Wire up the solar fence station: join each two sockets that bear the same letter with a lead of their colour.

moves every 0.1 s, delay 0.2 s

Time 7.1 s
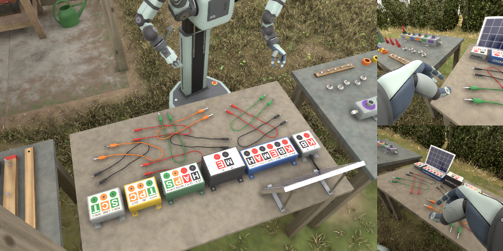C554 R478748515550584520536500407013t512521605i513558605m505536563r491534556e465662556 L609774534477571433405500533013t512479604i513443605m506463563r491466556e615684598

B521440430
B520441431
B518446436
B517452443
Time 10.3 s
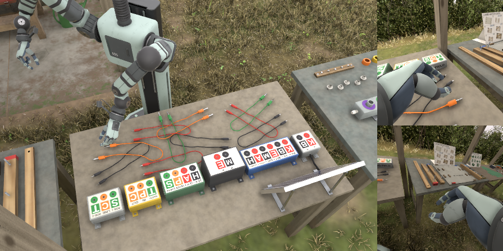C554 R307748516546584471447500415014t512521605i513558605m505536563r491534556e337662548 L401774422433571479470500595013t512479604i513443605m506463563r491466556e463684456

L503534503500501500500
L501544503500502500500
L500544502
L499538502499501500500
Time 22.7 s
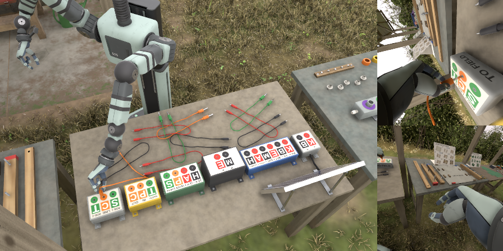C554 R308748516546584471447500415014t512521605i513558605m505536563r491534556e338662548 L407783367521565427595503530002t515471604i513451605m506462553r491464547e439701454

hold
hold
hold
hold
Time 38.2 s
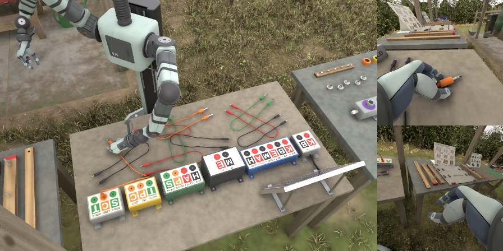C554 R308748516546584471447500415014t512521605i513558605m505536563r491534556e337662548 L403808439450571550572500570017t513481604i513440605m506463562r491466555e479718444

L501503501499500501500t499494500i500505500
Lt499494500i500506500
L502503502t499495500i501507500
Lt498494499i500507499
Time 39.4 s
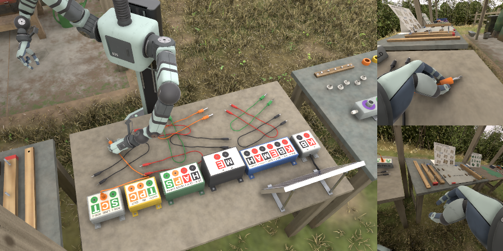C554 R308748516546584471447500415014t512521605i513558605m505536563r491534556e337662548 L403808439449570550572502570003t514472604i513449605m506463560r491466553e480719444

L502498501r500500498
L502495501m500500497r500500498
L501493501t501485495i503516494r500500498
L501495501t501490497i502511496m500500498r500499498
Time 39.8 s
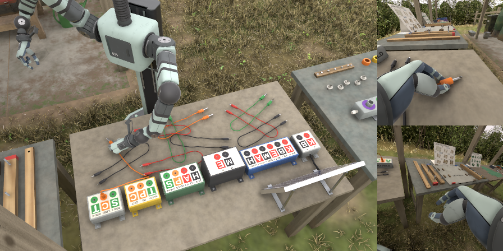C554 R308748516546584471447500415014t512521605i513558605m505536563r491534556e337662548 L403807439450571550572501570003t513472604i513449606m506463557r491466551e480718444

Lt500492498i501509497m500500498r500499498
Lr500499498
L500499500m500499499
Lr500499499
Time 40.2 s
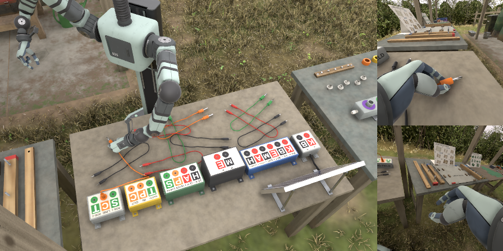C554 R308748516546584471447500415014t512521605i513558605m505536563r491534556e338662548 L404806439450571550572501570004t513473605i513449606m506463554r491465548e480717444

hold
L501495501t501488496i502512496
L501489501t501487496m500500499
L501483499499501499500i502513496
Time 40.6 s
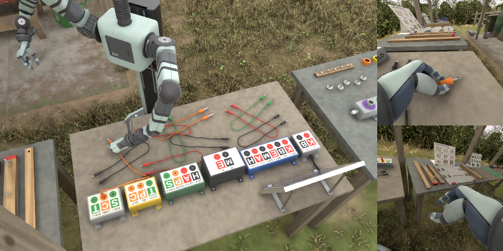C554 R308748516546584471447500415014t512521605i513558605m505536563r491534556e338662548 L403806439450571550572501570004t513473605i513449606m506462554r491464547e480716444

L502478498497502497500
L502474496494502495500
L503471494491504492500
L505470491488505489500
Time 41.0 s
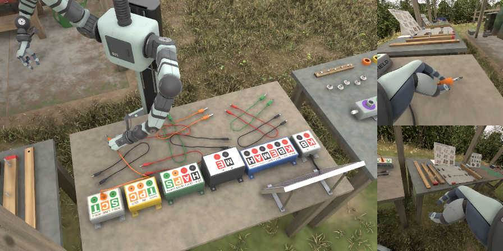C554 R308748516546584471447500415014t512521605i513558605m505536563r491534556e338662548 L404797437454575547573502568004t513472605i513449606m506462553r491464547e481706446

L507471488486505488500
L508473486486505489500
L510475483486505489500
L511478481486506489500
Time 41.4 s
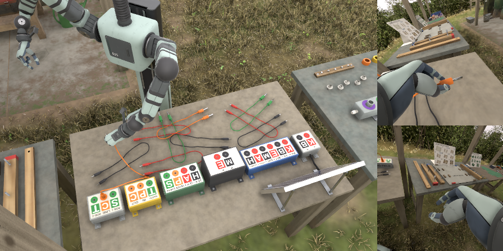C554 R308748516546584471447500415014t512521605i513558605m505536563r491534556e337662548 L407785432470589534578502563004t513473605i513449606m506462553r491464547e478689453

L512480479485506490500
L513483478485505490500
L513485477485504490500
L514487476485505491500
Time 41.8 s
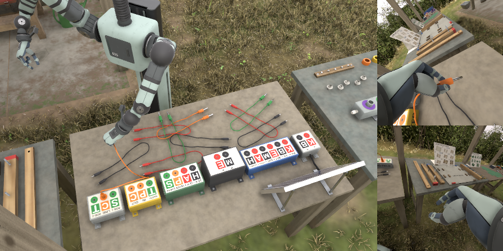C554 R308748516546584471447500415014t512521605i513558605m505536563r491534556e337662548 L413777422487598515583502556004t513473605i513449606m506462553r491464547e474678459

L514489475484505491500
L515491475484505491500
L515493475484505492500e496498502
L515495474484505492500
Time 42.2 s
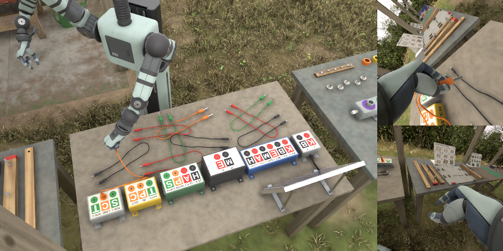C554 R308748516546584471447500415014t512521605i513558605m505536563r491534556e337662548 L419772410501600492587503549004t513472605i513449606m506462553r491464547e470674463

L515498474484504492500
L515500474483504493500
L515502474483505493500
L515504474483505493500
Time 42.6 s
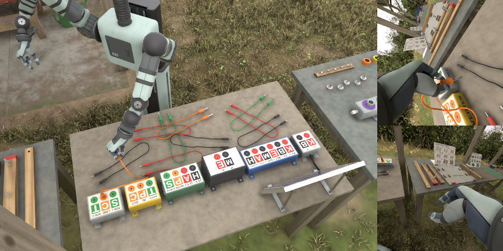C554 R308748516546584471447500415014t512521605i513558605m505536563r491534556e338662548 L425771398511594468590504543004t513472605i513449606m506462553r491464547e468675463

L515507474483504494500t502487496r500500499
L515510475483504494500
L514512476483504494500
L512515478486504496500
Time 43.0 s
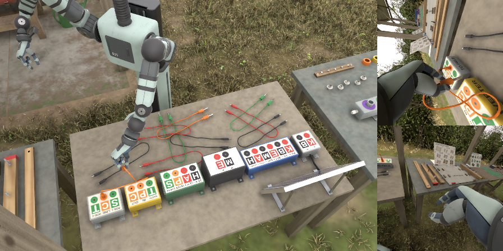C554 R308748516546584471447500415014t512521605i513558605m505536563r491534556e338662548 L432773386517582445594504535004t514473605i513449606m506462553r491464547e467680458

L510518480492502498500
L507515486496501499500
L504507494
hold
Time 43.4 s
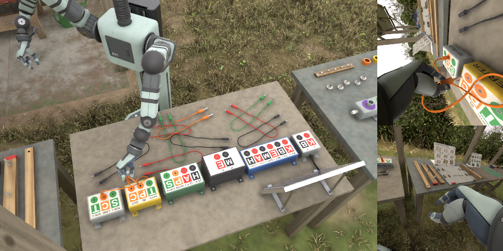C554 R308748516546584471447500415014t512521605i513558605m505536563r491534556e338662548 L435780376518572433595505531004t514473605i513449606m506462553r491464547e466689453

hold
hold
hold
L500502500500500499500
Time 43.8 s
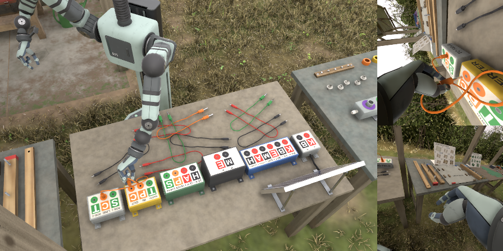C554 R308748516546584471447500415014t512521605i513558605m505536563r491534556e338662548 L436780376518572433595505531004t514473605i513449606m506462553r491464547e467689452

L500504500
L500505501500500499500
L501506501
L501507501
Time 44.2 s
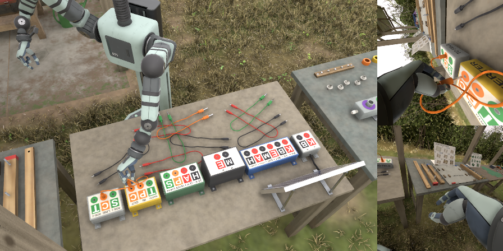C554 R308748516546584471447500415014t512521605i513558605m505536563r491534556e338662548 L435782376519572433595504531004t514473605i513449606m506462553r491464547e466690452

L501506501
L501504501
hold
hold
